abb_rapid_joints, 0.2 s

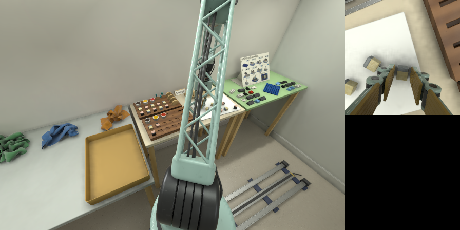R joints 79 45 103 0 32 -9, 184 -760 43, 0 0 -100, 94 34 0, 36. Torso joints 102. Base. Camera 15 134 738, 31 -68 -67, -91 -41 0
MoveAbsJ [78.6,44.9,103.4,0.1,31.7,-8.8], vmax, fine, tool0;
g_MoveTo 36.4;
Set_torso [101.5];
Set_base [0.0,0.0,0.0];

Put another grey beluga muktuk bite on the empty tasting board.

g_MoveTo 24.4;
Set_base [-0.1,0.0,0.0];
